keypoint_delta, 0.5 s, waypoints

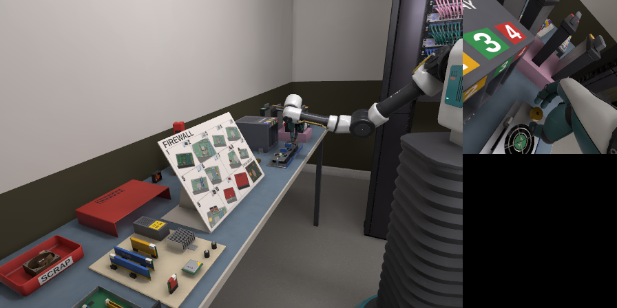R 298 423 1362, 0 100 0, 38 0 92, 34, tips 15 22 124, 24 71 125, 6 72 125, -10 41 59, -22 40 54. Base. Camera 479, -2 34 94, 100 6 0

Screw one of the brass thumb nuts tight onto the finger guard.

R501501500555500514448500488t500501500i500498500m501498500r500499506l501499506 B500500500
